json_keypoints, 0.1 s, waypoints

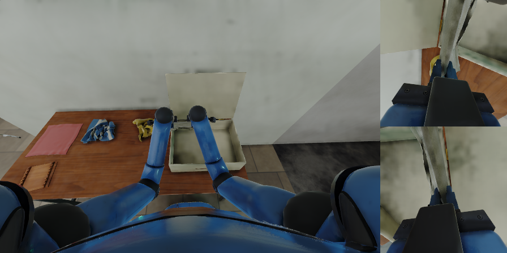R 592 -53 259, 53 0 -85, 85 1 53, 17. L 588 92 261, 53 1 -85, -85 -1 -53, 14. Base. Camera 105 -7 858, 60 -2 -80, -4 -100 0
{"right": {"points": [528.2, -53.1, 361.3, 576.2, -53.0, 249.8, 607.1, -52.7, 269.1]}, "left": {"points": [524.5, 90.9, 362.2, 573.9, 91.6, 251.4, 603.0, 92.0, 269.8]}, "base": [0.0, 0.0, 0.000]}

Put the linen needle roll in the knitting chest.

{"right": {"points": [528.3, -50.5, 362.5, 579.3, -50.5, 253.0, 603.4, -50.2, 267.9]}, "left": {"points": [524.1, 93.4, 362.0, 575.7, 93.8, 252.7, 599.5, 94.0, 267.5]}, "base": [0.8, -26.2, 0.000]}
